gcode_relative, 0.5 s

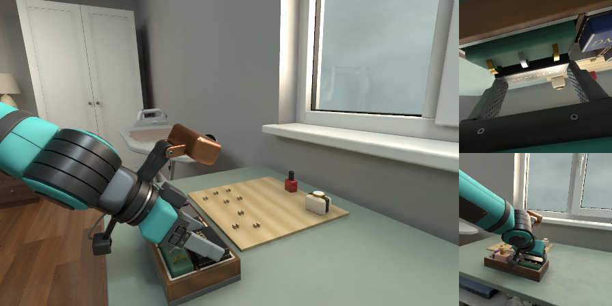R 735 -69 61, 72 17 -67, -22 97 1, 81. Camera 685 -452 297, 24 94 -23, 97 -26 -3

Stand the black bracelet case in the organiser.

G91 G1 X0.6 Y-0.1 Z-2.3 A0.0 B0.0 C0.0 S95.9
